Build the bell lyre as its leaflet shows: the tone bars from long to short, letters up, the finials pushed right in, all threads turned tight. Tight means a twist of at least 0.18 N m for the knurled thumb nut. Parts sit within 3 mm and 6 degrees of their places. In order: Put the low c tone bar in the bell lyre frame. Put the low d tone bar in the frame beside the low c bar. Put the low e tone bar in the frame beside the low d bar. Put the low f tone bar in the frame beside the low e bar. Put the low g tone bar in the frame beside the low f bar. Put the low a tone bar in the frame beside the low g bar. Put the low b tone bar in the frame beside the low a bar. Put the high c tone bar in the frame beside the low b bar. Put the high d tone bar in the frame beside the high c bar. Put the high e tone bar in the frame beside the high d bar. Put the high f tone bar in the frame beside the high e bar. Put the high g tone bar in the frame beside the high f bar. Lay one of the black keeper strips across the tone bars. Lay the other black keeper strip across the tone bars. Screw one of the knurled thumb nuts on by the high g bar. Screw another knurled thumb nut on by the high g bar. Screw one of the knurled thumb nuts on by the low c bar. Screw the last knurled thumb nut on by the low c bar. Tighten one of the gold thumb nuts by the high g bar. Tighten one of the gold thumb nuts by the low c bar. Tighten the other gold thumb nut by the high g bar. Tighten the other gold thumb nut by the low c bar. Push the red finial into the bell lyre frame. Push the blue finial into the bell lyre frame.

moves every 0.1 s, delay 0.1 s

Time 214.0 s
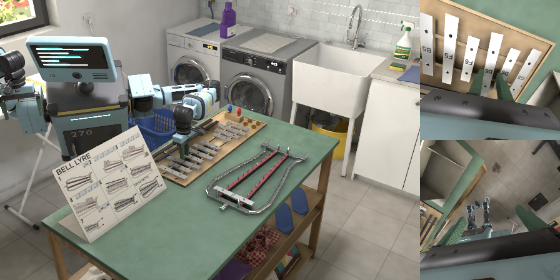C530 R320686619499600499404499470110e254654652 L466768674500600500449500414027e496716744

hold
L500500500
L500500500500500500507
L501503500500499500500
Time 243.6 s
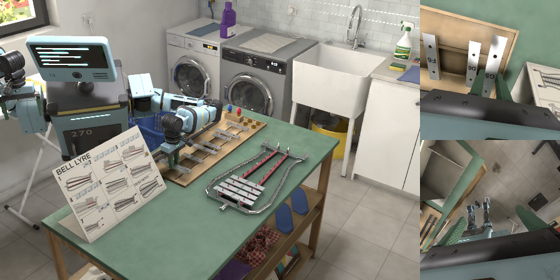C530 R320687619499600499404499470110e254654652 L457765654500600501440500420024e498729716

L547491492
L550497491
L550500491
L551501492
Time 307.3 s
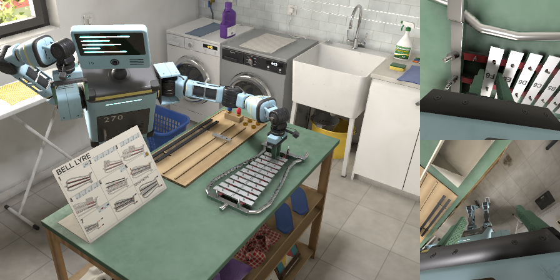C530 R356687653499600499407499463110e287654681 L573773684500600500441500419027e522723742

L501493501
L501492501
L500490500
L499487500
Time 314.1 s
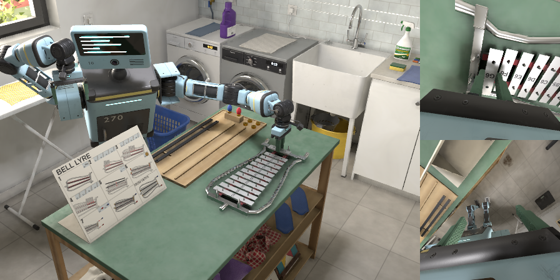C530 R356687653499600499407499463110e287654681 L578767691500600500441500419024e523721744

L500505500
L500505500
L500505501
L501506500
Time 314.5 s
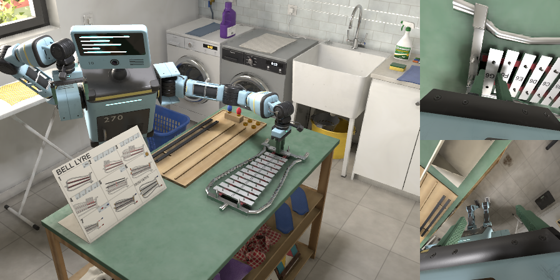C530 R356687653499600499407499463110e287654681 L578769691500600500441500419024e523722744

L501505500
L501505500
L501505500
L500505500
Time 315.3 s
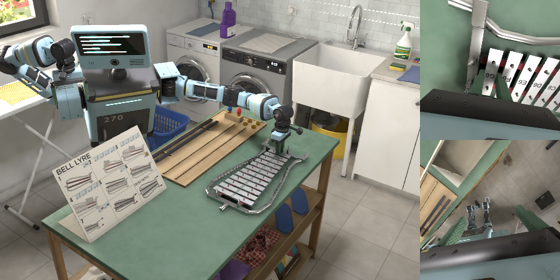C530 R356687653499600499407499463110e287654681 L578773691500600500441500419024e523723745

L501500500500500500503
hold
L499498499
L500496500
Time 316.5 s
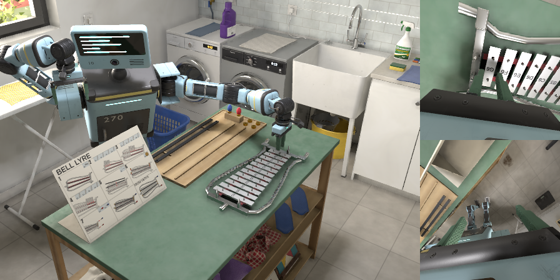C530 R356687653499600499407499463110e287654681 L578762691500600500441500419027e523718743

L500479499
L499481499
L500489500
hold
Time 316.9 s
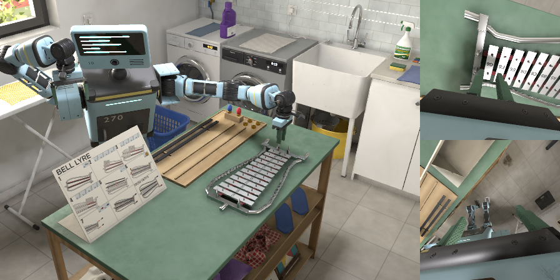C530 R356687653499600499407499463110e287654681 L578754691500600500441499419027e522715742

hold
hold
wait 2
B499501500
B496504499
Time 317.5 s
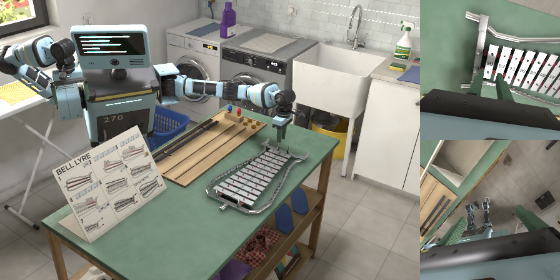C530 R356687653499600499407499463110e287654681 L578754691500600500441500419027e522715742

B493508498
B490511498
B488513497
B486515497
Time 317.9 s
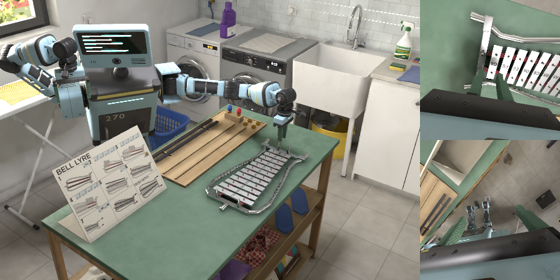C530 R357687658499600499407499463110e289654685 L580754695500600500441500419027e524715745

B483518496
B480521496
L500500501 B478524495
B477526494
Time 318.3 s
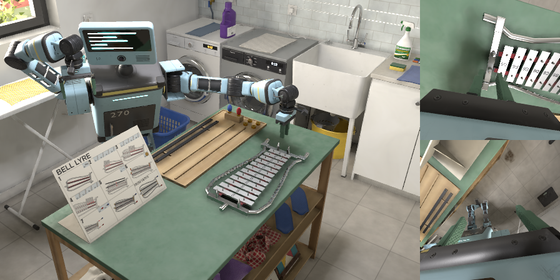C530 R361687670499600499406499465110e294654699 L585754704500600500440500420027e530715755

B475528494
B472530494
B471532493
B469534492
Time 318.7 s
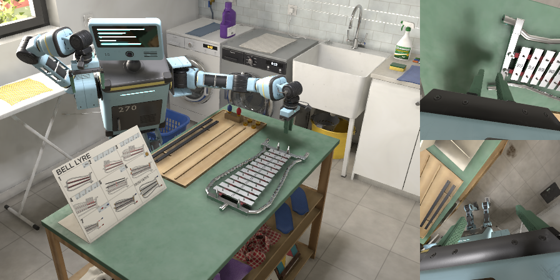C530 R367687684499600500406499466110e298654712 L591754714500600500438500421027e536715765

B468535492
B467536493
B466537492
B465538492
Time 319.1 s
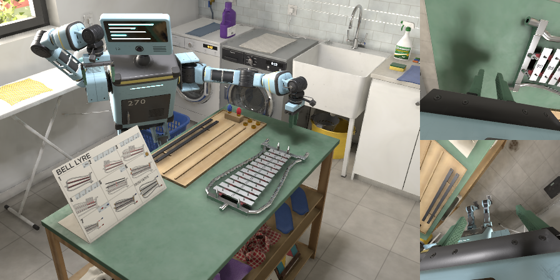C530 R374687703499600499405499469110e306654732 L599754728500600500437500423027e545715779

B464539492
B463540492
B463540491
B464540491
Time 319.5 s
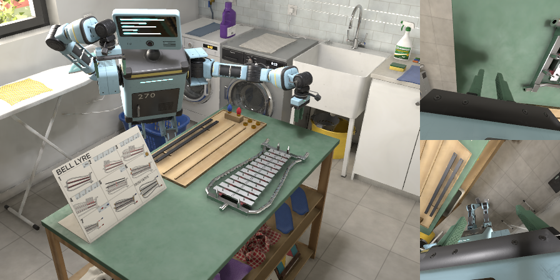C530 R384687727499600499404499471110e318654760 L609754745500600500434500425027e558715800

B464540491
B464540492
B464539492
B465538492
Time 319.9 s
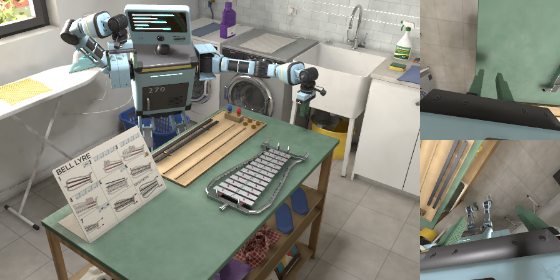C530 R393687745499600500404499473110e326654777 L618754758500600500433500426027e567715812

B466537492
B468536492
B469534492
B470533493
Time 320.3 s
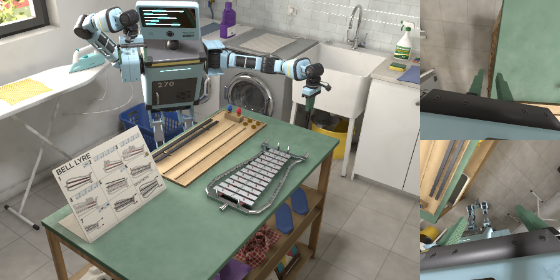C530 R403687766499600500403499476110e339654803 L629754773500600500431500428027e580715831

B471531494
B473529494
B475527494
B477525494
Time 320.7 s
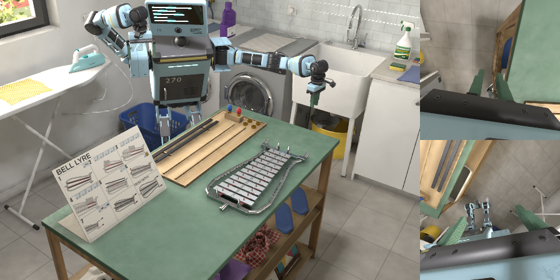C530 R410686780499600499403499478110e346654816 L636754783500600500430500429027e587715840

B479523495
B481520496
B484518497
B486515497
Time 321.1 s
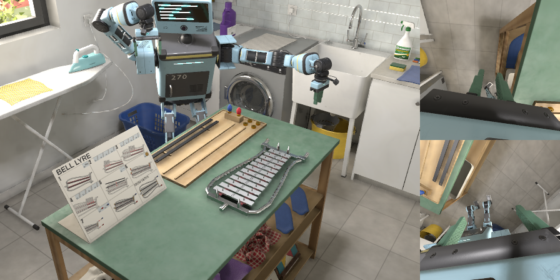C530 R417686792499600499402499479110e354654831 L643754792500600500428500430027e596715851

B489512497
B492509498
B494506499
B496504499
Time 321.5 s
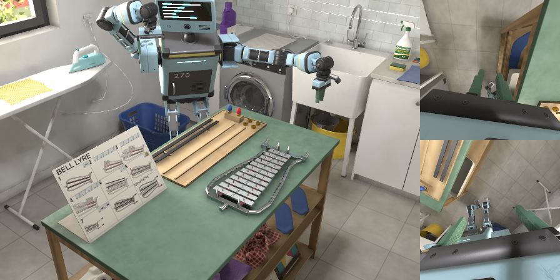C530 R419686797499600499402499480110e357654836 L645754795500600500428500431027e599715855

hold
B500502497
B499504494
B498507491
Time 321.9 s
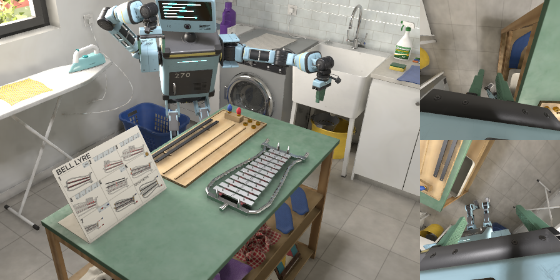C530 R419687798499600500402499481110e357654838 L645754794500600500427500431027e600715854

B497510489
B497512486
B496515482
B495517479
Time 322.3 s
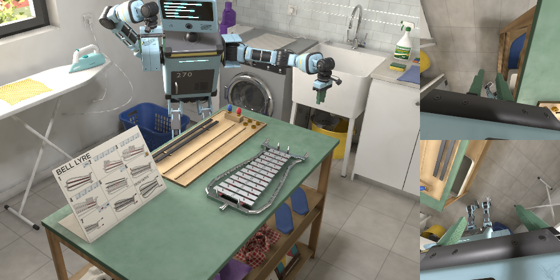C530 R420687802499600500401499485110e360654845 L645754789500600500425500434027e602715851

B495519477
B494521474
B494523471
B494525469
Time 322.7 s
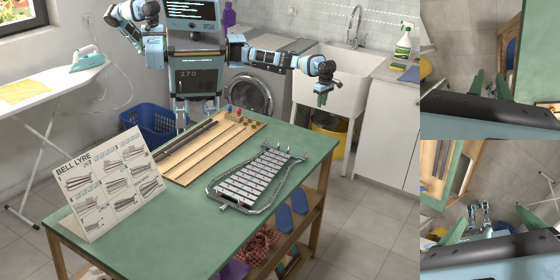C530 R421687810499600500400499493110e364654857 L645754779500600500420500441027e607715844

B493527467
B492529465
B492531462
B492532460
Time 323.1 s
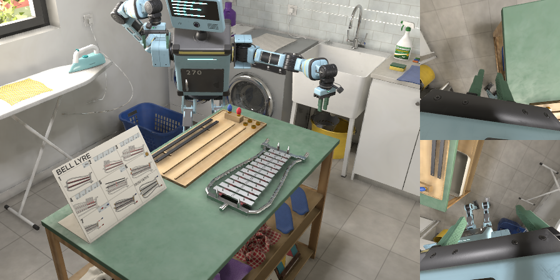C530 R424687820499600500400499503110e372654873 L643754765500600500414500449027e612715834

B492534459
B492535457
B491536455
B490537454
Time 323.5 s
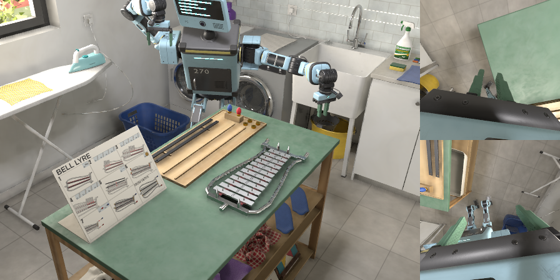C530 R428687830499600500401499515110e381654886 L639754750500600500409500460027e616715824

B490538454
B491539452
B491540451
B490540451
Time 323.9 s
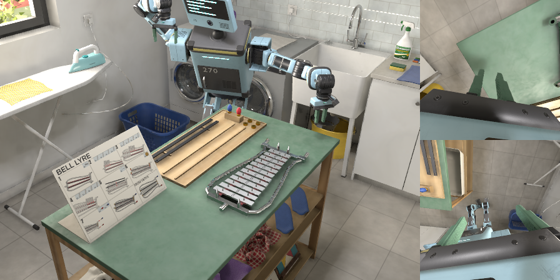C530 R435687844499600500405499531110e400654908 L631754731500600500403500475027e620715805

B490541451
B490541450
B490540450
L500500499500500499500 B490540450
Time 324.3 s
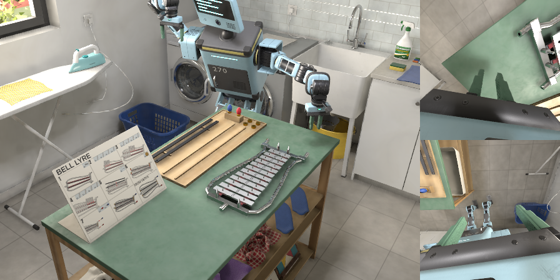C530 R445686855499600500411499545110e419654925 L621754714500600500401500490027e621715789

B491540451
B491540451
B490539453
B490538453
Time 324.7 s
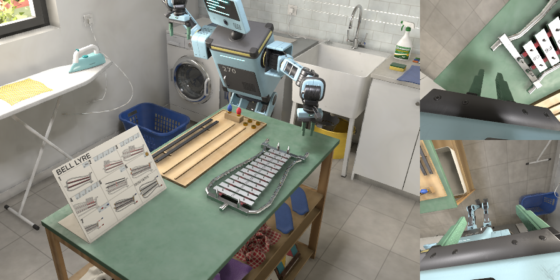C530 R453687864499600500417499556110e435654934 L610754701501600500400501503027e620715777

B491537454
B491536455
B491536457
L500501500 B492534459
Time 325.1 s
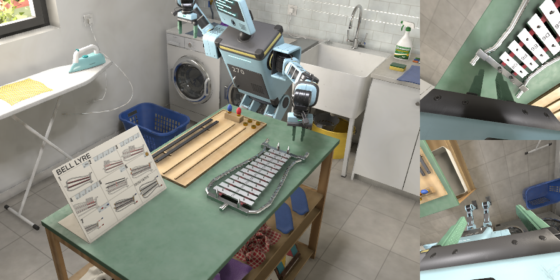C530 R465687872499600500427499568110e461654946 L595754687501600500402501518027e617715760

B492532461
B492531462
B493529464
B493527467
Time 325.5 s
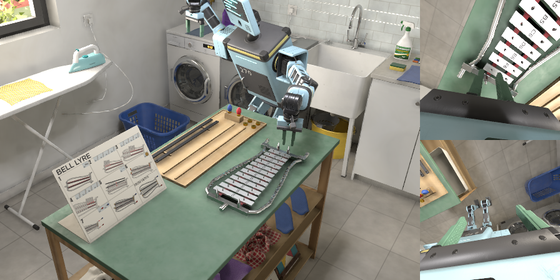C530 R474687877499600501434499575110e475654950 L584754680500600500404501528027e614715751

B493525470
B494523472
B495521474
B495518477
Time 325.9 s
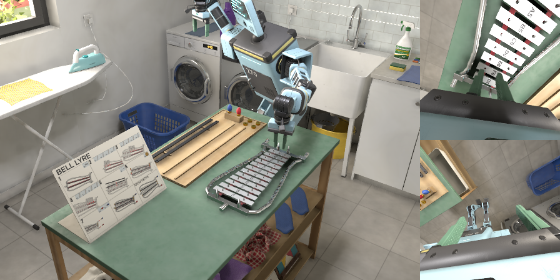C530 R483686881499600501442499581110e494654954 L573754673500600500407500538027e609715740

B495516480
B496514482
B497512485
B498509489
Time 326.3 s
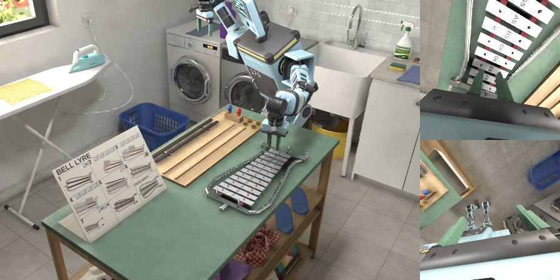C530 R488686882499600501447499584110e502654955 L567754670500600500410500543027e606715735

B498507492
B499504495
hold
B500501499
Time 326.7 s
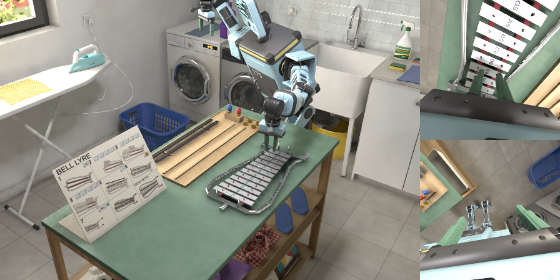C530 R490686883499600501448499585110e505654955 L565754669500600500410500544027e605715733

B499501498
B499502497
B499503496
B499504495
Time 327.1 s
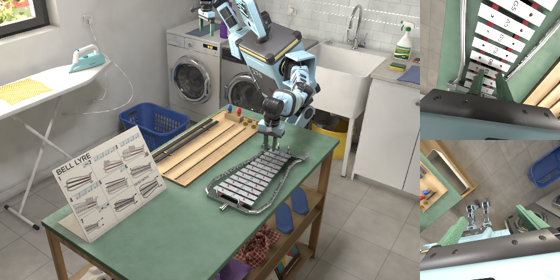C530 R490686883499600501449499586110e506654955 L563754669500600500411500545027e604715733

B499505494
B498506494
B498506493
B498507491
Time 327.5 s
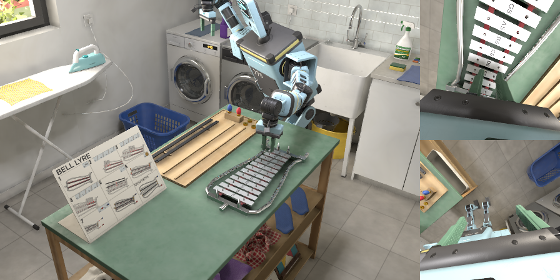C530 R492687883499600501450499587110e509654955 L562754668500600500411501546027e604715731

B498508490
B498508490
B498508490
B497509489
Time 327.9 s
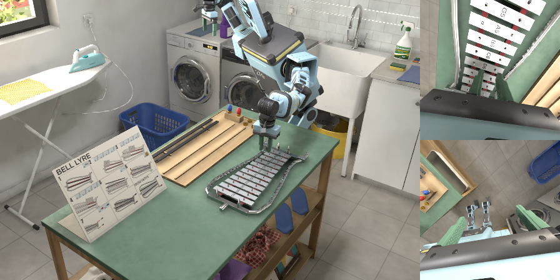C530 R495687884499600501453499588110e515654955 L557754667500600500413501549027e601715728

B497510488
B497510487
B497510487
B497510487
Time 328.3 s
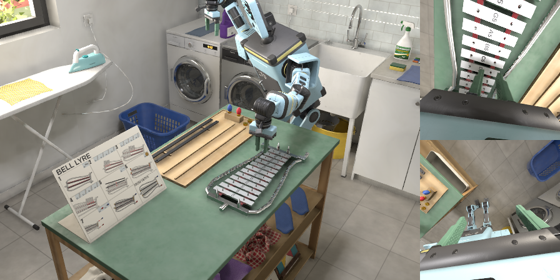C530 R499687885499600501456499590110e521654955 L553754666500600500415501553027e599715725

B497510488
B497511488
B497511487
B498510487
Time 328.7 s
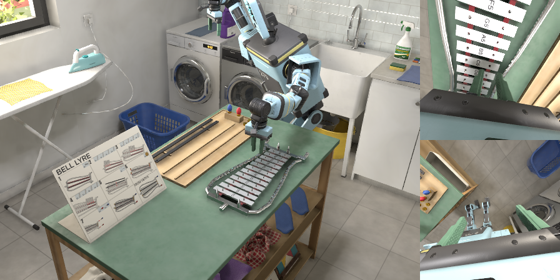C530 R502687885499600501460499592110e527654955 L548754664500600500417501556027e596715722

B498510488
B497509488
B497509488
B498509489
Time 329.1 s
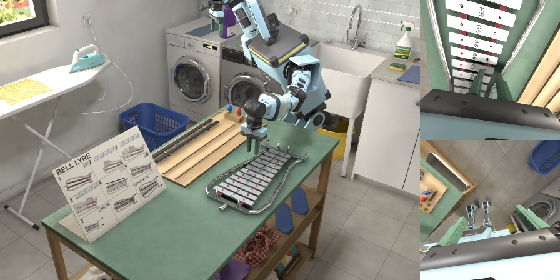C530 R506687886499600501463499593110e533654954 L543754663500600500419501559027e594715719

B498508490
B498507491
B498507492
B498507492
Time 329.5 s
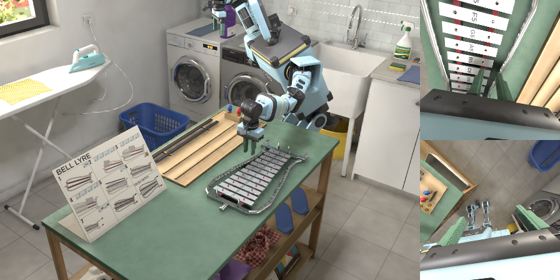C530 R508687886499600501466499594110e537654954 L540754662500600500421501561027e592715717

B498506493
B499504494
B499503496
B499503496
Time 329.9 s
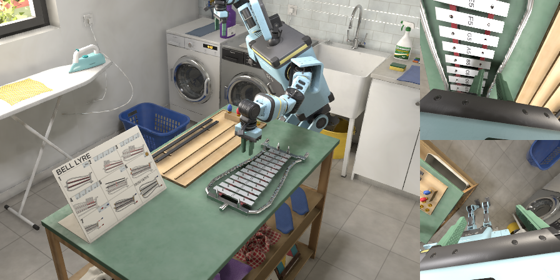C530 R510686886499600501467499595110e540654953 L537754662500600500422500562027e591715715

hold
B500501499
hold
hold
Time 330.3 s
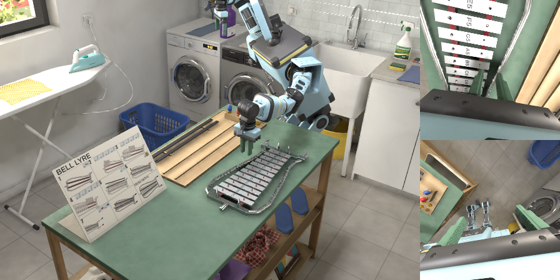C530 R511686886499600501468499595110e542654953 L537754662500600500422500563027e590715715

hold
hold
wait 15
L495500511500509500503
L489501523500520500500
